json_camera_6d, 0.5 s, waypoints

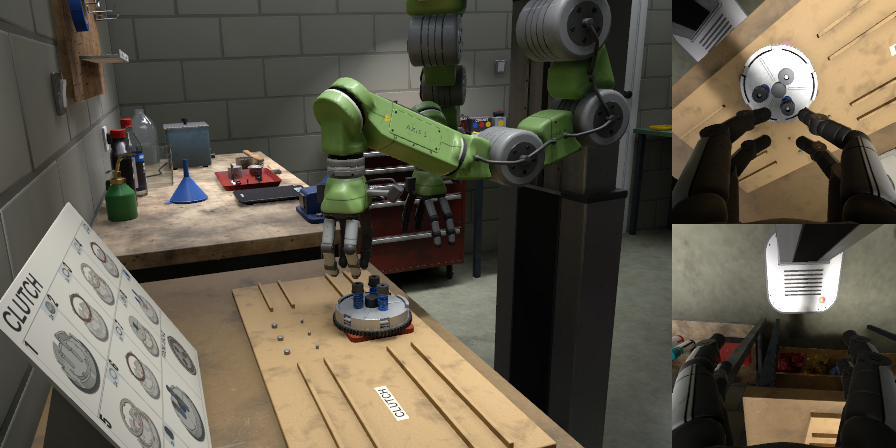R 211 20 1335, 4 96 26, 38 23 -90, 126, tips 18 -74 147, 18 74 147, -18 74 147, -18 -74 147. L 22 67 947, 4 96 26, -32 26 -91, 29, tips 18 23 146, 18 -22 146, -18 -23 147, -18 23 146. Base. Camera 430, -4 -96 -26
{"right": {"position": [0.211, 0.020, 1.335], "rotation": [0.924, -0.135, 0.357, 0.379, 0.226, -0.897], "gripper": 0.126, "thumb": [0.018, -0.074, 0.147], "index": [0.018, 0.074, 0.147], "middle": [-0.018, 0.074, 0.147], "ring": [-0.018, -0.074, 0.147]}, "left": {"position": [0.022, 0.067, 0.947], "rotation": [0.947, 0.049, -0.317, -0.319, 0.258, -0.912], "gripper": 0.029, "thumb": [0.018, 0.023, 0.146], "index": [0.018, -0.022, 0.146], "middle": [-0.018, -0.023, 0.147], "ring": [-0.018, 0.023, 0.146]}, "base": [0.000, 0.000, 0.000]}

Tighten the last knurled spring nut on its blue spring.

{"right": {"position": [0.211, 0.020, 1.336], "rotation": [0.924, -0.134, 0.357, 0.379, 0.226, -0.897], "gripper": 0.126, "thumb": [0.018, -0.074, 0.147], "index": [0.018, 0.074, 0.147], "middle": [-0.018, 0.074, 0.147], "ring": [-0.018, -0.074, 0.147]}, "left": {"position": [0.053, 0.058, 0.978], "rotation": [0.367, 0.229, -0.902, -0.930, 0.127, -0.346], "gripper": 0.029, "thumb": [0.018, 0.023, 0.146], "index": [0.018, -0.022, 0.146], "middle": [-0.018, -0.022, 0.146], "ring": [-0.018, 0.023, 0.146]}, "base": [0.000, 0.000, 0.000]}
